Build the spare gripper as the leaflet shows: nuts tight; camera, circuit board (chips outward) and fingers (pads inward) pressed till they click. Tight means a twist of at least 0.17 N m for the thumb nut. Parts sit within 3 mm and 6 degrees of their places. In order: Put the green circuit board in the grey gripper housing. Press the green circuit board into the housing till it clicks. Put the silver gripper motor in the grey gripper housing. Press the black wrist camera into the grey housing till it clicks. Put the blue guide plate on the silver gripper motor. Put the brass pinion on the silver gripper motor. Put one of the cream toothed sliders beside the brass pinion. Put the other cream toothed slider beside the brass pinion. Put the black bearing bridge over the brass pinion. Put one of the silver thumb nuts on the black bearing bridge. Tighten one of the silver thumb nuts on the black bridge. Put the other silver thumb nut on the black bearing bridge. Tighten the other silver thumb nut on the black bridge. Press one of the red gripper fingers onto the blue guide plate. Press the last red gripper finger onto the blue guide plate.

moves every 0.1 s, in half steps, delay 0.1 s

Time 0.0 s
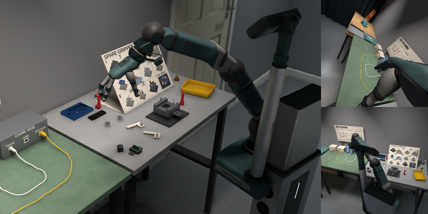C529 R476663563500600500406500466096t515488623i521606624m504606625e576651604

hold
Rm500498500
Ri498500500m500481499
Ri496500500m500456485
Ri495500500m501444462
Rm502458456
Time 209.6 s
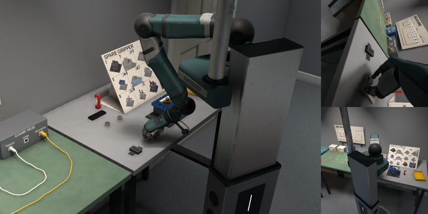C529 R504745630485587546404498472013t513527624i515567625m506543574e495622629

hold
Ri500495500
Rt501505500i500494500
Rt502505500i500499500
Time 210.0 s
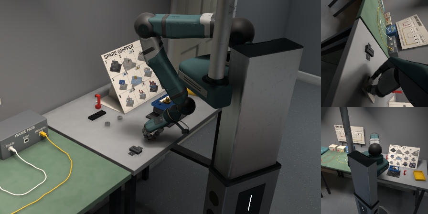C529 R504745630485587546404498472008t514530625i516563626m506543574e495622629

Rt502505500
Rt502506500
Rt502506500
Rt502506500
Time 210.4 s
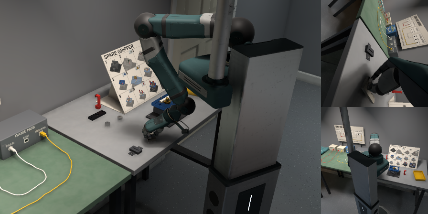C529 R504745630485587546404498472003t513535625i516563626m506544574e495622629

Rt502507500
Rt502504499i500498499
Rt502505498i500494498m500500499
Rt502507497i501490497m500500497
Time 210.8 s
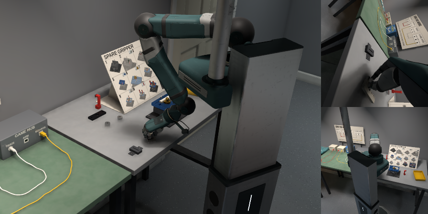C529 R504745630485587546404498472000t513539625i515563626m506544574e495622629

Rt502508497
Rm500500497
Rt502507498i501493498m500500497
Rt502504499i501496499m500500497
Rm500500497
R500502500m500500497
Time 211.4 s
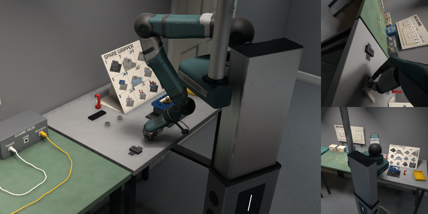C529 R504746630485587546404498472000t513539624i516561625m506544569e495622629

hold
hold
R496500501490510498500t502505499i500494499
R491500503479520495500t502506498
R491500505475526494500t503507498i501493498m500500499
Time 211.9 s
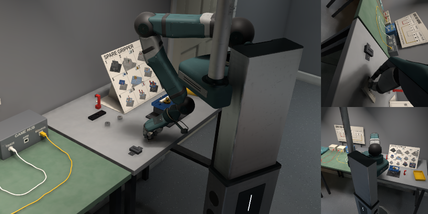C529 R504746630487589544403498475000t513538624i516561625m506544567e495621630

R491502507474528496500t503506498i501494498
R491502507476528496500t503507498i501493498m500500499
R489502506476530498500t504508498m500501498
R489502506476530500500i501493498
